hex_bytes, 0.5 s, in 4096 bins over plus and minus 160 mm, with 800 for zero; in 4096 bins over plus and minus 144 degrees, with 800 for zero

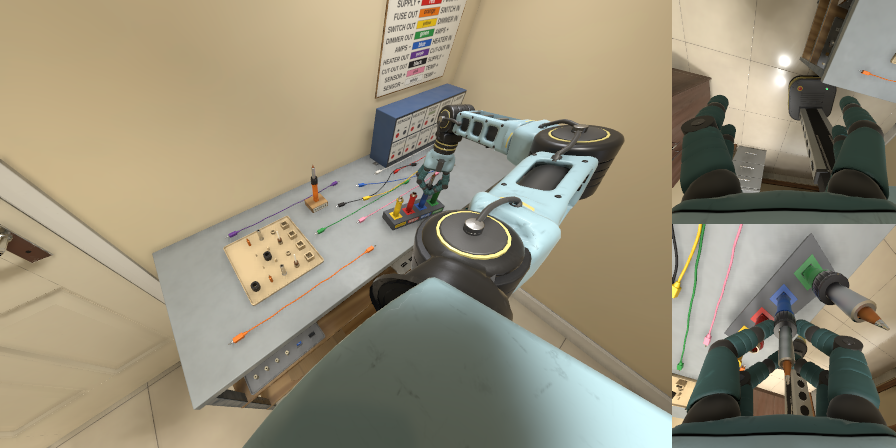R 304 485 563, -3 99 -10, 94 0 -34, 16, tips 19 -15 130, 19 17 131, -19 5 127, -19 -4 127. L -433 292 -79, 0 100 0, 62 0 78, 112, tips 19 66 131, 19 -66 131, -19 -66 131, -19 66 131. Base. Head -52 50. Camera 619, 0 76 65, 100 0 0

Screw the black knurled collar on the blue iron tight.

8687447FA850800B1CFDF8008008008007F37F380080680C800800800800800800800800800000800800800800800800800800800800800800800800800800800
